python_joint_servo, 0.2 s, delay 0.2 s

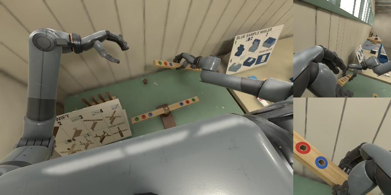R joints 10 72 -47 94 18 1 78, 571 -338 197, 22 43 -87, 97 -1 24, 30, tips 17 23 124, 26 70 125, 6 70 125, -15 70 121. L joints 22 26 -12 120 85 -74 15, 481 -2 452, -39 -66 -64, -70 67 -26, 48, tips 17 -18 123, 27 -81 125, 6 -83 124, -16 -83 121. Torso joints 858. Base. Head -14 64. Camera 111 -15 791, 42 -11 -90, -25 -97 0
right.servo_j([0.168, 1.264, -0.826, 1.640, 0.318, 0.019, 1.354])
right.gripper.move(0.030)
right.move_thumb(0.017, 0.023, 0.124)
right.move_index(0.026, 0.070, 0.125)
right.move_middle(0.006, 0.070, 0.125)
right.move_ring(-0.015, 0.070, 0.121)
left.servo_j([0.389, 0.461, -0.211, 2.091, 1.479, -1.294, 0.267])
left.gripper.move(0.048)
left.move_thumb(0.017, -0.018, 0.123)
left.move_index(0.027, -0.081, 0.125)
left.move_middle(0.006, -0.083, 0.124)
left.move_ring(-0.016, -0.083, 0.121)
torso.move(0.858)
base.move(0.000, 0.000, 0.000)
head.move(-0.250, 1.120)

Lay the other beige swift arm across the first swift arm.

right.servo_j([-0.207, 1.159, -0.426, 1.845, 0.320, 0.129, 1.348])
right.gripper.move(0.015)
right.move_thumb(0.020, 0.051, 0.115)
right.move_index(0.025, 0.054, 0.120)
right.move_middle(0.006, 0.061, 0.122)
right.move_ring(-0.015, 0.066, 0.120)
left.servo_j([0.386, 0.399, -0.366, 1.991, 1.432, -1.298, 0.173])
left.gripper.move(0.056)
left.move_thumb(0.017, -0.011, 0.123)
left.move_index(0.027, -0.083, 0.125)
left.move_middle(0.006, -0.083, 0.125)
